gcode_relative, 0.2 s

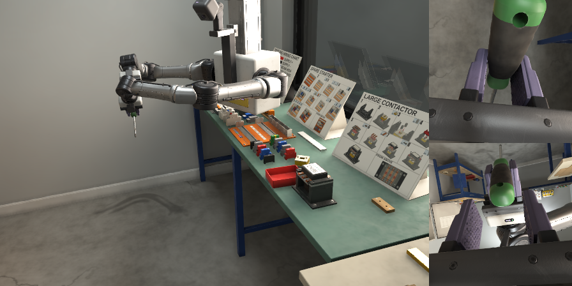R 534 -199 298, 38 66 -65, -87 50 0, 50. L 574 -126 233, -30 -52 -80, -86 50 0, 30. Base. Camera 1265 1391 763, -55 -73 -40, -78 62 -7

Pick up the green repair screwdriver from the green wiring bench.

T1 G91 G1 X-0.8 Y0.2 Z21.7
T2 G91 G1 X0.7 Y0.4 Z21.5 A0.0 B0.0 C0.0 S0.0
